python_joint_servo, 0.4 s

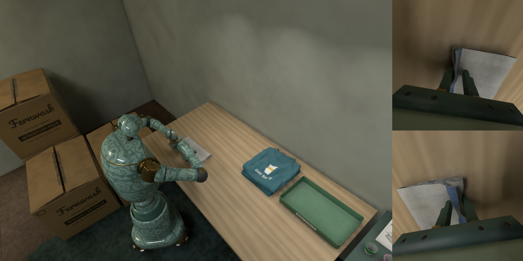R joints 73 30 -83 116 88 -111 27, 446 -86 19, 24 2 -97, -97 -4 -24, 28. L joints 71 30 -82 117 89 -116 33, 441 93 19, 24 1 -97, 97 3 24, 24. Torso joints 266. Base. Camera -68 -1202 1428, 35 66 -67, 81 -57 -14
right.servo_j([1.274, 0.526, -1.456, 2.030, 1.531, -1.938, 0.469])
right.gripper.move(0.028)
left.servo_j([1.245, 0.528, -1.431, 2.048, 1.553, -2.016, 0.583])
left.gripper.move(0.024)
torso.move(0.266)
base.move(0.000, 0.000, 0.000)

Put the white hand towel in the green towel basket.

right.servo_j([1.277, 0.519, -1.454, 2.010, 1.539, -1.937, 0.455])
right.gripper.move(0.023)
left.servo_j([1.246, 0.526, -1.427, 2.035, 1.551, -2.011, 0.569])
left.gripper.move(0.019)
